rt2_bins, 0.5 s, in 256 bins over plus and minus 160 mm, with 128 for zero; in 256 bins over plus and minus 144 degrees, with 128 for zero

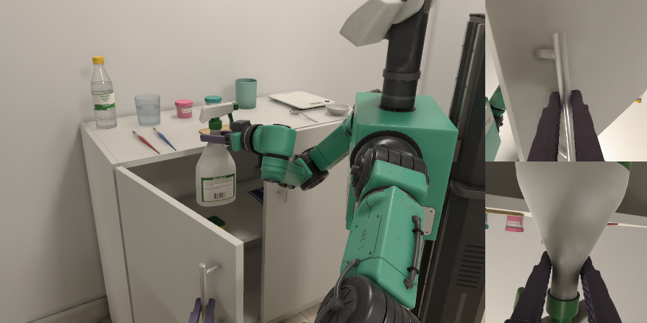R 472 -130 404, 85 -50 -19, 51 86 -2, 31. L 365 251 210, 18 -98 1, 98 18 0, 12. Camera 155 809 742, 22 -90 -38, -97 -24 0

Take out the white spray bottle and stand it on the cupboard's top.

0 105 82 208 128 128 126 188 128 128 128 128 128 128 255
